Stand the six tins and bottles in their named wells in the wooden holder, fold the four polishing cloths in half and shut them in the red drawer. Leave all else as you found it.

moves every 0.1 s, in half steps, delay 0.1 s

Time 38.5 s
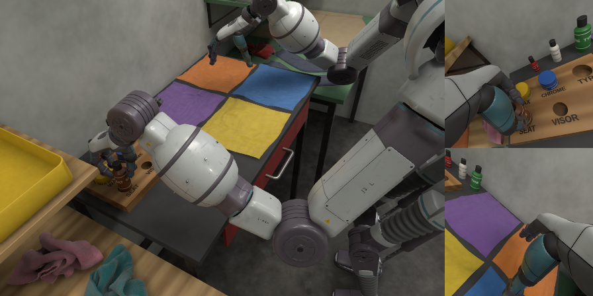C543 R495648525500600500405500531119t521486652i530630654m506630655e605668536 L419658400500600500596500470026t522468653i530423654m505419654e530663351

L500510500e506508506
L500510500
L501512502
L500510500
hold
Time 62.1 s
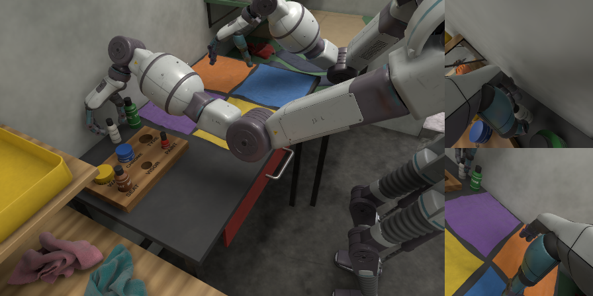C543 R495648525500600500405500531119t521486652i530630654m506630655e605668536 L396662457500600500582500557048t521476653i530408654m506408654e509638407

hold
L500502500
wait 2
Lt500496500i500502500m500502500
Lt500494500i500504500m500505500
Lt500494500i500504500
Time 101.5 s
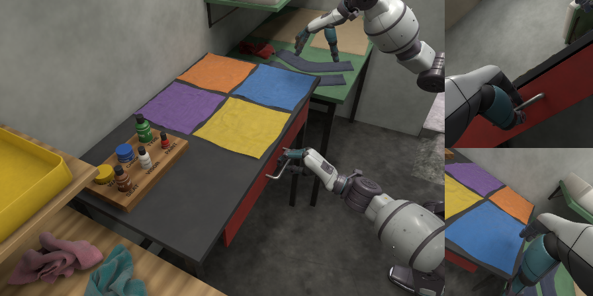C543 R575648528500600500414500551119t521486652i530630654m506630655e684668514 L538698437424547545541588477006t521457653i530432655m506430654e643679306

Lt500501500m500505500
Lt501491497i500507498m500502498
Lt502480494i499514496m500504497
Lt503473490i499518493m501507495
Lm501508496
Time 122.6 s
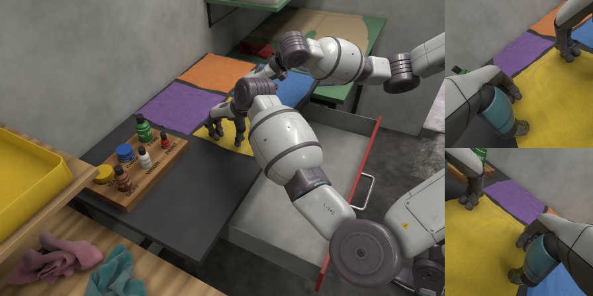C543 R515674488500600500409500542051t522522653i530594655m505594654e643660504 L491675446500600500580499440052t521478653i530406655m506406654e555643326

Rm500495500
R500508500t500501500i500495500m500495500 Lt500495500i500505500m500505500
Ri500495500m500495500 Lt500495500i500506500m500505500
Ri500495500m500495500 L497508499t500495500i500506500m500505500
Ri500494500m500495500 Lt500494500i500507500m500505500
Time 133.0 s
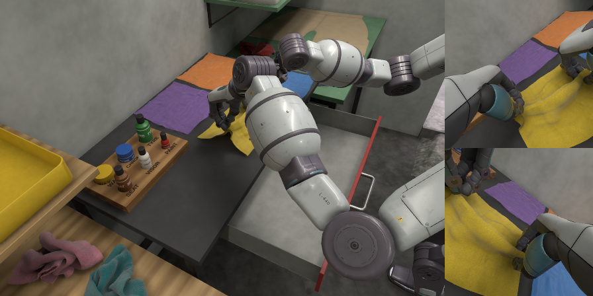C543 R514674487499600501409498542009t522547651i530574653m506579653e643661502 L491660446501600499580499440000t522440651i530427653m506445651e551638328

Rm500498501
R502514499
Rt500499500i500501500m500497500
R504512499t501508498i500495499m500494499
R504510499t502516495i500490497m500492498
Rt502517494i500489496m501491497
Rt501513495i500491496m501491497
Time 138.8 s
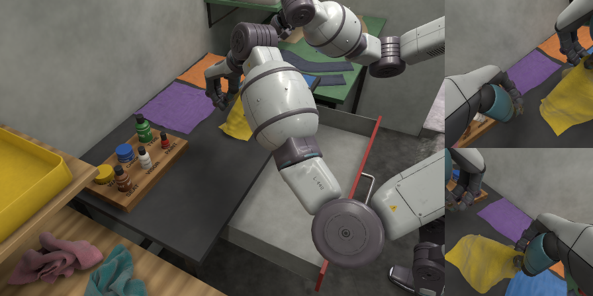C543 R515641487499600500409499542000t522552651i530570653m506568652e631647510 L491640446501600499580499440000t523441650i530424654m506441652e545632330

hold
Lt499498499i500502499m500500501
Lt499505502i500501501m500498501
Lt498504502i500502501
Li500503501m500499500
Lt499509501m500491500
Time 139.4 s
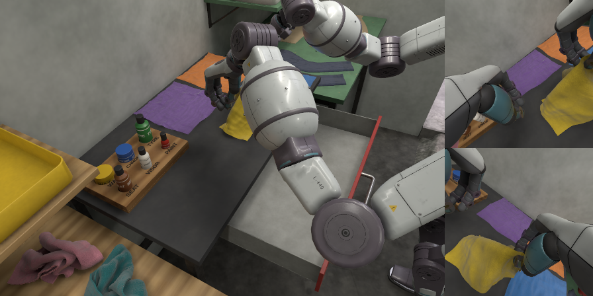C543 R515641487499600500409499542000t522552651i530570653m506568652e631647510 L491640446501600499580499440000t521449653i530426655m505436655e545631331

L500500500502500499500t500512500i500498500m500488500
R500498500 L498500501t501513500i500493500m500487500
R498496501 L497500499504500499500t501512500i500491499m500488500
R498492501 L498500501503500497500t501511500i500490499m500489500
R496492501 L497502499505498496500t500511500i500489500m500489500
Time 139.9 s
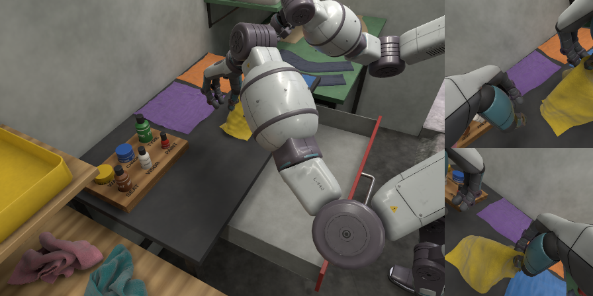C543 R515640487499600500409499542000t522552651i530570653m506568652e631647510 L491640446502600501580499440025t521465653i530419654m505419654e545632330

R496490501 L498502501507498495500t500511500i500489500m500489500
R496490501 L498504501509498495500t500511500i500489500m500489500
R496486501 L496502501509498495500t500509500i500492500m500491500
R494486502 L494502500511498494500
R494484502e490480512 L494504500512498491500
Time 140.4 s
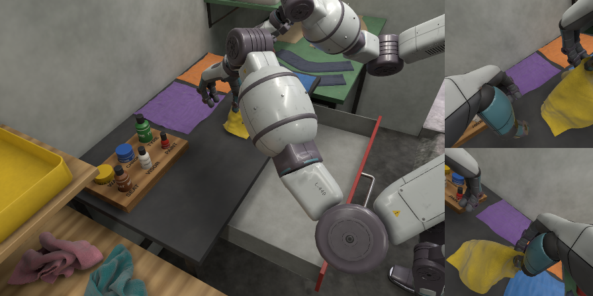C543 R514637487499600500409499542000t522552651i530570653m506568652e629645510 L490641446506600507581500441057t521481653i530403654m505403654e547633329

R494484502e490474520 L496506499512498491500e508506487
R493480505e491472522 L494504500512498491500
R494482502e492474520 L494502500512498493500
R494482502500500500500e491476516 L494504502514498493500
R494484502 L496504499514498491500
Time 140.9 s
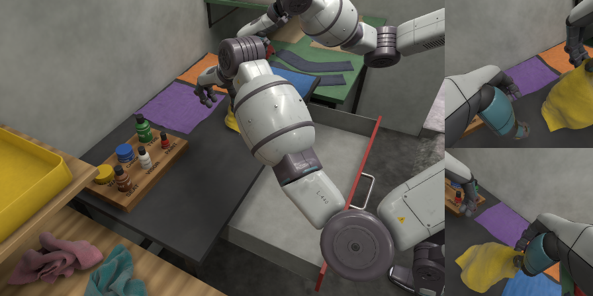C543 R512632488499600500410500543000t522552651i530570653m506568652e626638515 L489642447513597520582500443060t521482653i530402654m505401654e549636327

R494482502 L496506499512498491500
R494482502 L494504500512498491500
R494482502 L494504502512498491500
R493482505 L494504502512498491500
R492482503 L494504500512498493500
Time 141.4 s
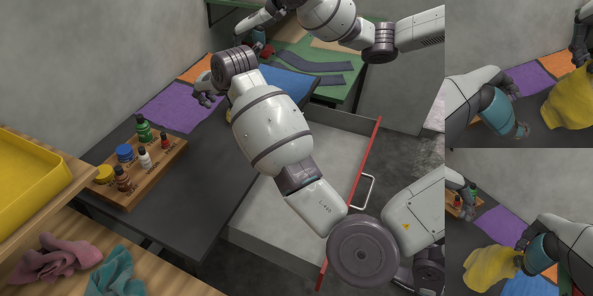C543 R510628489499600500409500543000t522552651i530570653m506568652e624636515 L488643448521593530583500444060t521482653i530402654m505401654e552639326

R494482502 L494504500514498493500
R494482500 L496506499514496491500
R494482500 L496506499512496491500
R494482502 L496504499512498493500
R494482502 L494504500512498493500
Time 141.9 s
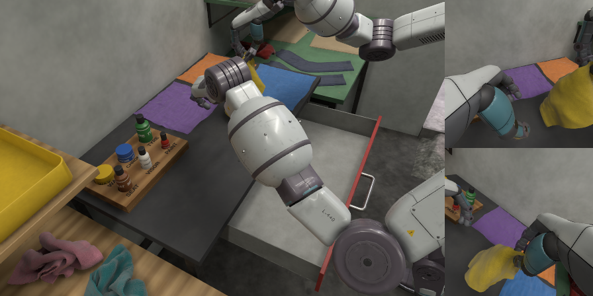C543 R509624489500600500410500543000t522552651i530570653m506568652e622633515 L487643448525588540584500446060t521482653i530402654m505401654e554642325

R494482502e491482505 L494506502512498491500
R494484502e494476513 L494504502512498491500
R495486504e496474518 L496504501512498493500
R494486502e496474518 L498506501511498494500
R496486501e497478514 L496504501509498495500
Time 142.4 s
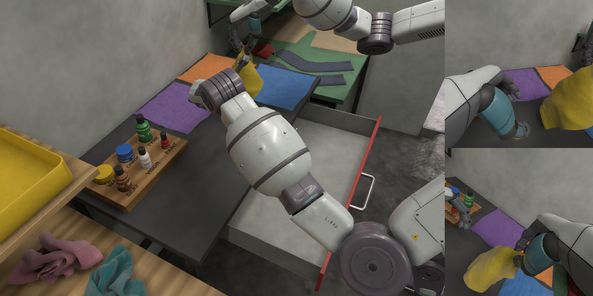C543 R507619490500600500410500543000t522552651i530570653m506568652e620628517 L486645449530581550585501447060t521482653i530402654m505401654e557645325

R496488501 L496500499507498495500
R496492501 L498504501505500496500
R498494501 L498504501505500496500
R498494501
hold
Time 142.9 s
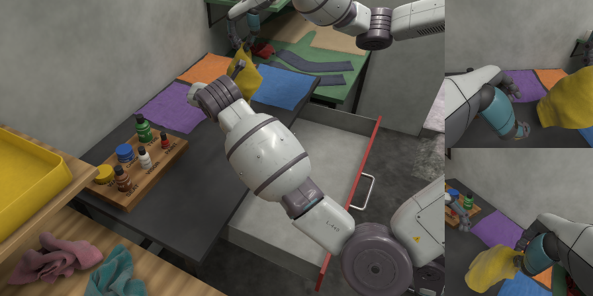C543 R507617490499600500410499543000t522552651i530570653m506568652e619625519 L485645449533577554585500448060t521482653i530402654m505401654e559647325

L500500500502500499500
hold
hold
hold
hold
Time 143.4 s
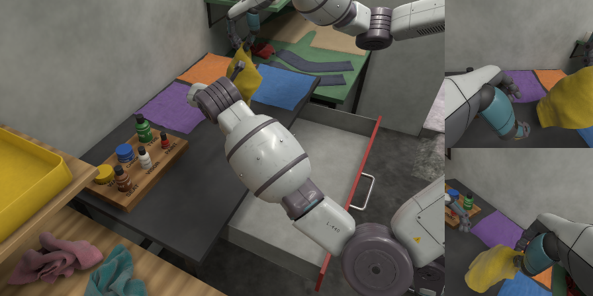C543 R507617490499600500410499543000t522552651i530570653m506568652e619625519 L485645449533576555585500448060t521482653i530402654m505401654e559647325

hold
hold
hold
hold
hold
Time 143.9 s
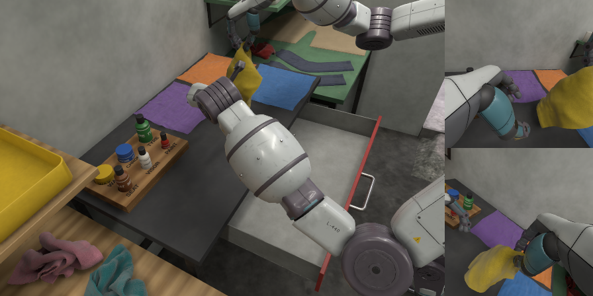C543 R507617490499600500410499543000t522552651i530570653m506568652e619625519 L485645449533576555585500448060t521482653i530402654m505401654e559647325

hold
R500498500500498500500
hold
R498498501500496500500 L501500502
R498500501500494500500 L503500501
R501500502500492500500 L503500503501502497500
R501500502500490500500
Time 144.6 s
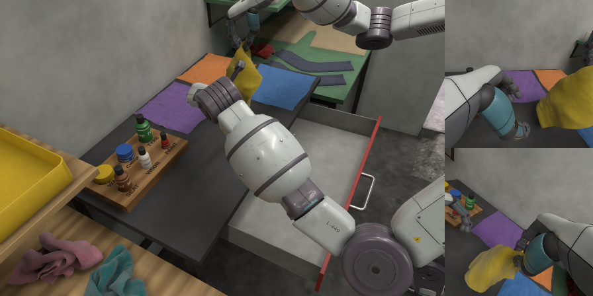C543 R506616490499600500408499540000t522552651i530570653m506568652e619625519 L485645450533576555585500448060t521482653i530402654m505401654e559647325

R500500500500488500500 L501500504504502499500
R498498501500486500500 L504500505504502499500
R498498501500482500500 L504500505503502497500
R498498501500480500500 L504498505503502497500
R499498503500478500500 L505498507503504497500
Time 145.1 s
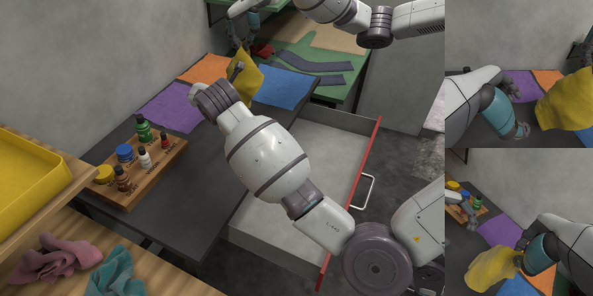C543 R506616490500600500404500527000t522552651i530570653m506568652e620624521 L486645451536574556584500446060t521482653i530402654m505401654e559648326

R499498503500476500500 L507500508503504497500
R499496503498472501500 L505498509505504496500
R498498501498472501500 L505500507505504496500
R497498503500472500500 L506500506505506496500
R496498501500472500500 L507500508505506496500
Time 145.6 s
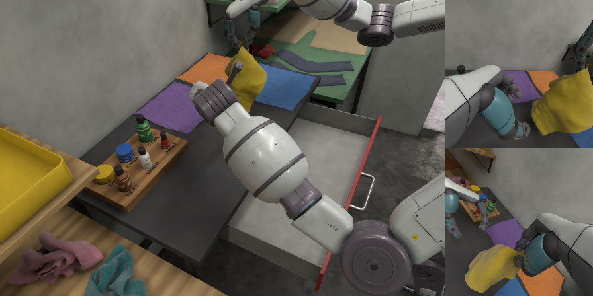C543 R506616491499600500400499507000t522552651i530570653m506568652e622623523 L488644452540571558582499443060t521482653i530402654m505401654e559649328

R496496501498470501500 L505500509505504496500
R498496501498470501500 L505500509505504496500
R499496503500472500500 L507498508505504496500
R499496503500472500500 L507498508505504496500
R499498503500472500500 L505498507503504497500
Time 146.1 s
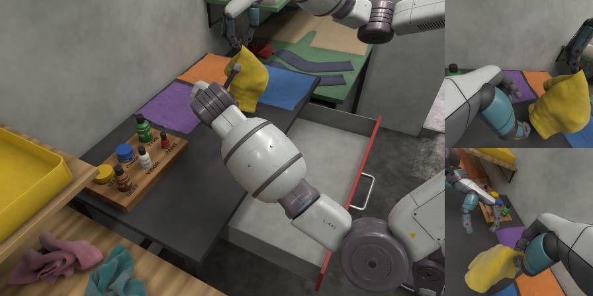C543 R505615491500600501402500478000t522552651i530570653m506568652e622621524 L490644455545567559580499440060t521482653i530402654m505401654e560650330

R497498503500472500500 L505500507503506497500
R496498501500472500500 L505500509505506496500
R496498501497470499500 L507500508505504496500
R498498501497470499500 L507498508505504496500
R499496503500472500500 L505498509505504496500
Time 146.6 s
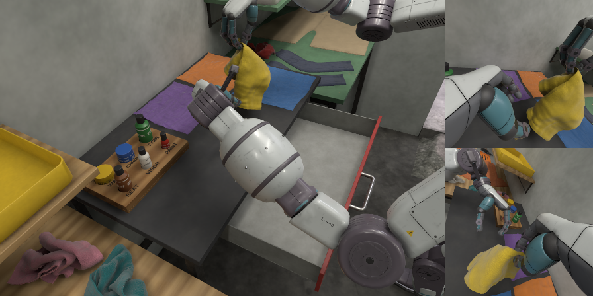C543 R504614492500600500411500454000t522552651i530570653m506568652e620618524 L492644457550563559577499436060t521482653i530402654m505401654e560651333

R499496503500472500500 L505498509505504496500
R497498503500472500500 L507500508505504496500
R496498501500472500500 L505500507505504496500
R498498501500472500500 L505500509504504494500
R498496501499470498500 L505498509505506496500
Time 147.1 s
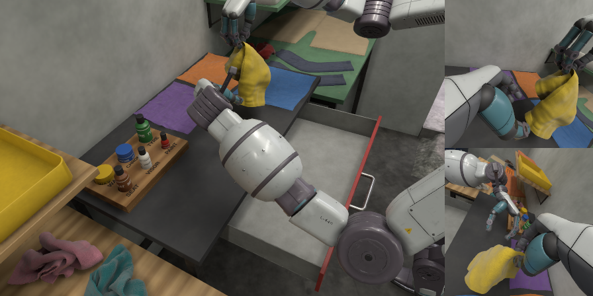C543 R504614492500600500424500435000t522552651i530570653m506568652e617615524 L493643459554559560575499434060t521482653i530402654m505401654e560652335

R499496503499470498500 L507500508505506496500
R496498501500472500500 L507500508505504496500
R497498503500472500500 L507500508505504496500
R496496501500472500500 L507498508505504496500
R498496501502472499500e486464503 L505500509503504497500
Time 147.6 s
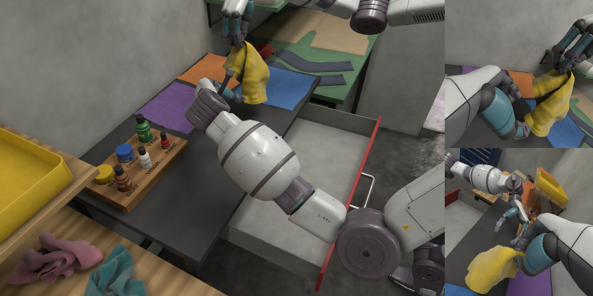C543 R503613493500600500446500416000t522552651i530570653m506568652e612609521 L495643461559554560571499430060t521482653i530402654m505401654e561653338

R498498501502474499500e489456510 L505500507503504497500
R499498504500474500500 L505498507505504496500
R499498503497476499500e488466502 L506498506505504496500
R497500499499478498500e491462505 L505502507503504497500
R496496501500482500500 L504500505503504497500
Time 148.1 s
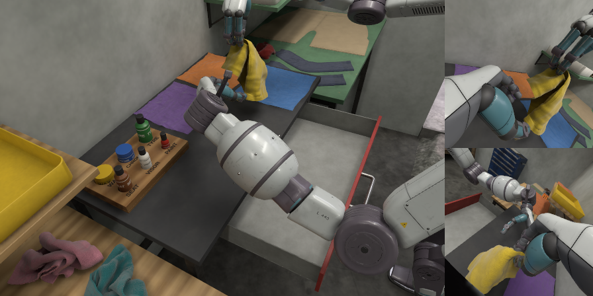C543 R503613493500600500467500406000t522552651i530570653m506568652e609599523 L497642463563550560569499428060t521482653i530402654m505401654e561654340

R498498501500484500500 L504498505
R500500500500488500500e490484495 L503500503502502499500
R500498500500490500500 L501498504502502499500
R499498503500492500500e498478505
R500500500500492500500e498480505 L503502501
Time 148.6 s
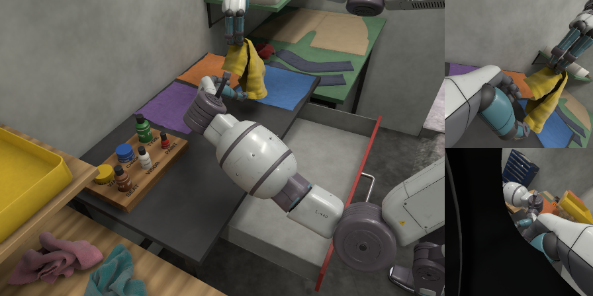C543 R503612493500600500479500402000t522552651i530570653m506568652e607595522 L498642464565548559567500426060t521482653i530402654m505401654e561654342

Re499486504
R500500500500496500500 L501498502502500499500
hold
hold
hold
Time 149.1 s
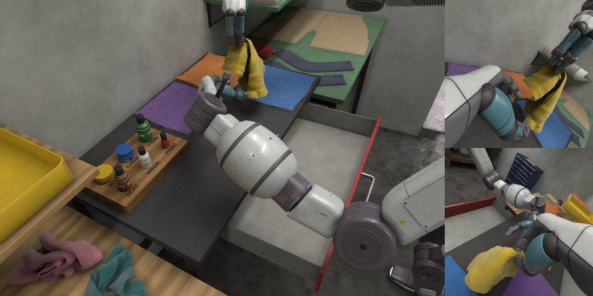C543 R503612493500600500482500402000t522552651i530570653m506568652e607593522 L498642464565547559567500426060t521482653i530402654m505401654e561654342

hold
hold
hold
Lm501501500
L503502501t500503500i500497500m501498500
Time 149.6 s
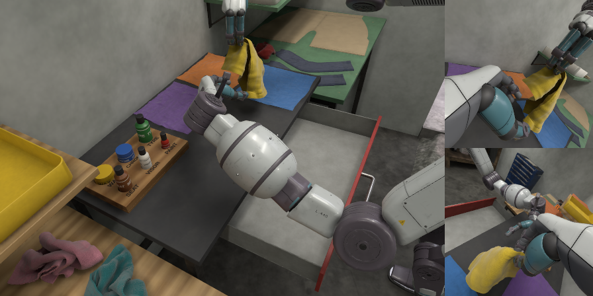C543 R502612493500600500482500402000t522552651i530570653m506568652e607593522 L498642464565547559567500426060t521482653i530402654m506401654e561654342

L503504503t500507500i500493500m500494500
L507506508i500493500m500493500
L510506511
L516510515499502498500
L518512519
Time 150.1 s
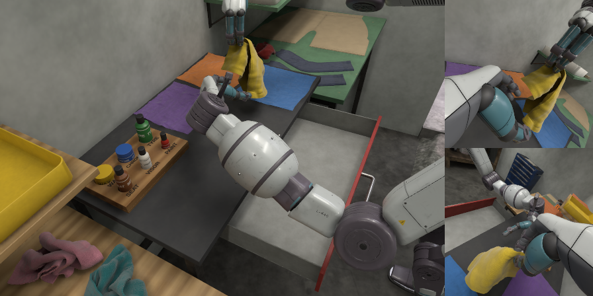C543 R502612493500600500482500402000t522552651i530570653m506568652e607593522 L500643467566547559567500426073t521489653i530395654m506395654e562655343

L520514520
L520514520
L520514520
L520512520
L520514520
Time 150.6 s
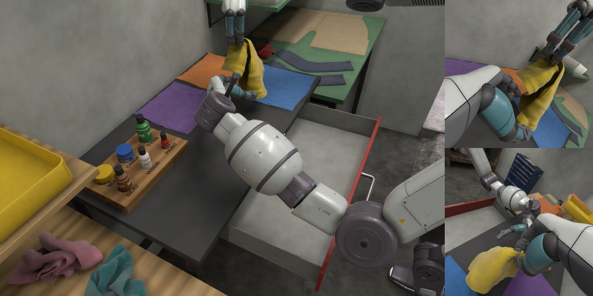C543 R502612493500600500482500402000t522552651i530570653m506568652e607593522 L505647471566547559567500425073t521489653i530395654m506395654e564657345

L522514520
L522514520
L522514520
L522514520
L521512518
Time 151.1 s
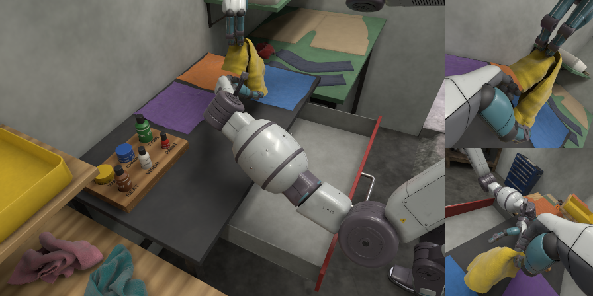C543 R502612493500600500482500402000t522552651i530570653m506568652e607593522 L510650477566547559567500425073t521489653i530395654m506395654e567660347

L516510515
L513508512
L509506507
L506504504
hold
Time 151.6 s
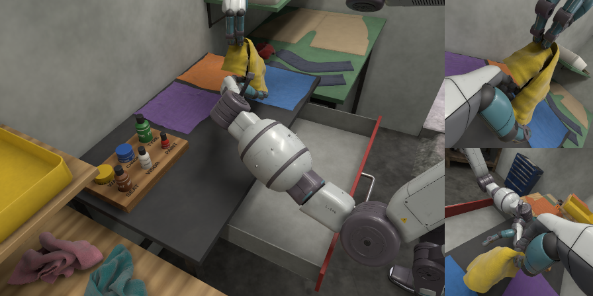C543 R502612493500600500482500402000t522552651i530570653m506568652e607593522 L514652480566547559567500425073t521489653i530395654m506395654e569662348

hold
hold
hold
hold
hold
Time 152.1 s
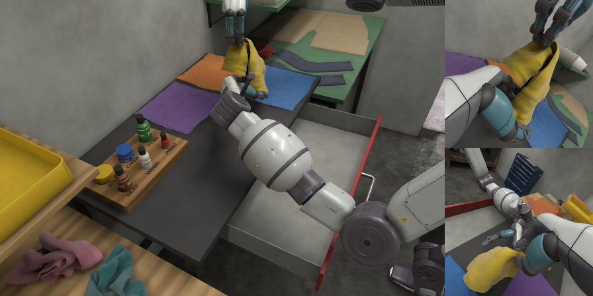C543 R502612493500600500482500402000t522552651i530570653m506568652e607593522 L514652480566547559567500425073t521489653i530395654m506395654e569662348

hold
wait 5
Lt500495500i500503500m500503500
L501500502t500493500i500505500m500505500
Li500505500m500505500
Lt500496500i500505500m500505500
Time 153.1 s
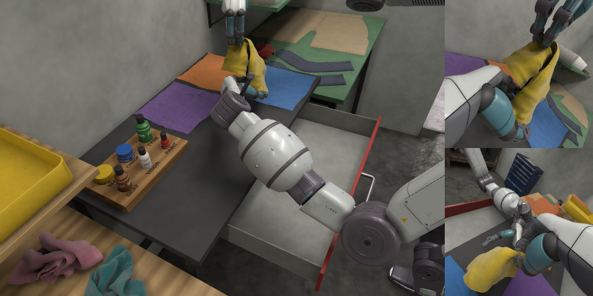C543 R502612493500600500482500402000t522552651i530570653m506568652e607593522 L514652480566547559567500425067t521485653i530398654m506397654e569662348

Lt500497500i500505500m500505500
Lt500497500i500505500m500505500
Lt500497500i500505500m500505500
Lt500496500i500505500m500505500
Lt500496500i500505500m500505500
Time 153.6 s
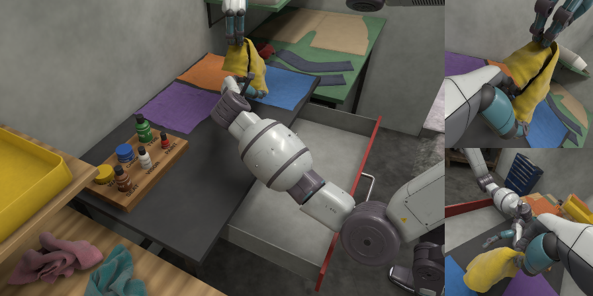C543 R502612493500600500482500402000t522552651i530570653m506568652e607593522 L514652480566547559567500425053t521479653i530406655m506406654e569662348

Lt500496500i500505500m500505500
Lt500496500i500505500m500505500
Lt500496500i500505500m500505500
Lt500496500i500505500m500505500
Lt500496500i500505500m500505500
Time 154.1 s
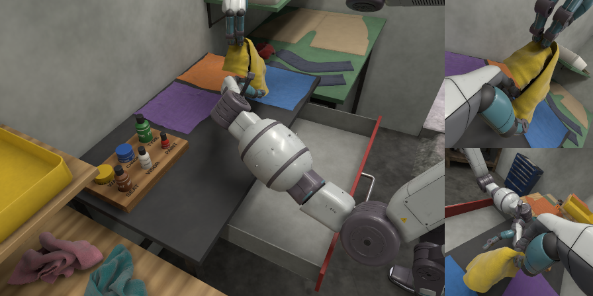C543 R502612493500600500482500402000t522552651i530570653m506568652e607593522 L514652480566547559567500425040t521474653i530413655m506413654e569662348

Lt500496500i500505500m500505500
Lt500496500i500505500m500505500
Lt500495500i500505500m500505500
Lt500495500i500505500m500505500
Lt500495500i500505500m500505500
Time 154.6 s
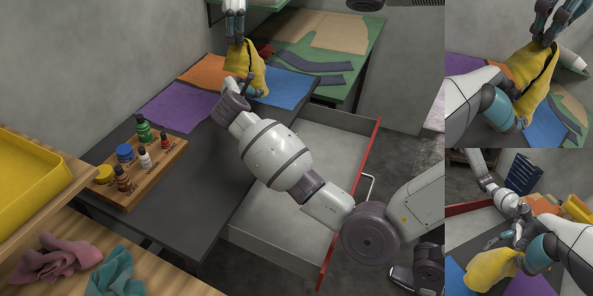C543 R502612493500600500482500402000t522552651i530570653m506568652e607593522 L514652480566547559567500425026t521468653i530421655m506421655e569662348

Lt500495500i500505500m500505500
Lt500495500i500505500m500505500
Lt500495500i500505500m500505500
Lt500495500i500505500m500505500
Lt500495500i500506500m500505500
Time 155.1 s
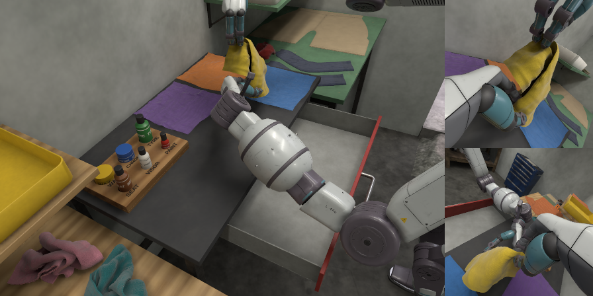C543 R502612493500600500482500402000t522552651i530570653m506568652e607593522 L514652480566547559567500425010t522460653i530429655m506429655e569662348

Lt500495500i500506500m500505500
Lt500495500i500506500m500505500
Lt500495500i500506499m500505500
Lt500494500m500504500
Lt500496499i500503499m500501499
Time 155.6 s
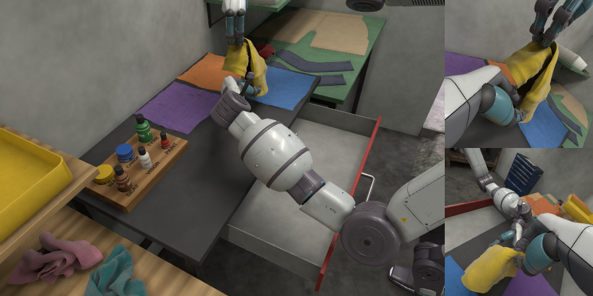C543 R502612493500600500482500402000t522552651i530570653m506568652e607593522 L514652480566547559567500425000t522455654i530436655m506437655e569662348

Lt500488496i499509497m500503498
Lt501479493i499514495m500507497
Lt503471489i498519492m500509496
hold
L503502501i495517493
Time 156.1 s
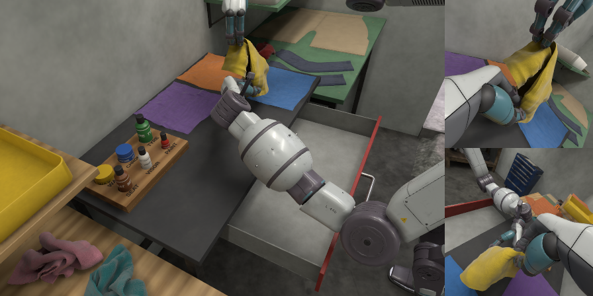C543 R502612493500600500482500402000t522552651i530570653m506568652e607593522 L514652480566547559567500425000t522453654i536439655m505440654e569662348

Li491513494
Li494515493
L501500502t506474490i499518492
hold
L503502501
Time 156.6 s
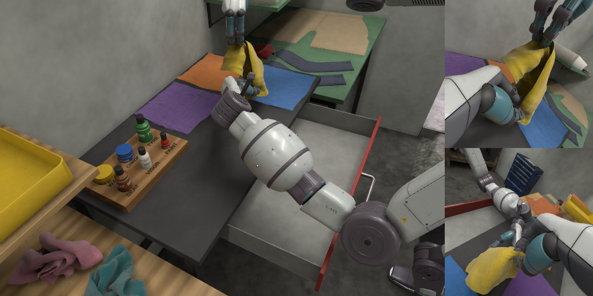C543 R502612493500600500482500402000t522552651i530570653m506568652e607593522 L515653480566547559567500425000t519452653i531437655m504438655e569662348

hold
L503502501
hold
hold
hold
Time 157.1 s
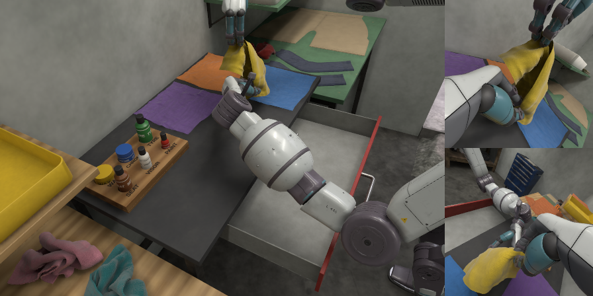C543 R502612493500600500482500402000t522552651i530570653m506568652e607593522 L515653481566547559567500425000t519452653i531437655m504438655e569662348

hold
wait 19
Lt505477491i498516493m502507496
Lt504494497i499499499m501493499
Lt503518501i499480502m501480501
Lt503526501i499472500m501470500
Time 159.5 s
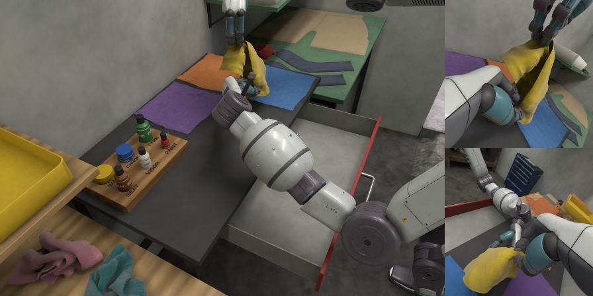C543 R502612493500600500482500402000t522552651i530570653m506568652e607593522 L515653481566547559567500425002t520453652i531432655m505430654e569662348

Lt501530501i499475500
Lt500516499i499483498m500485499
Lt500506499i500492499
hold
hold
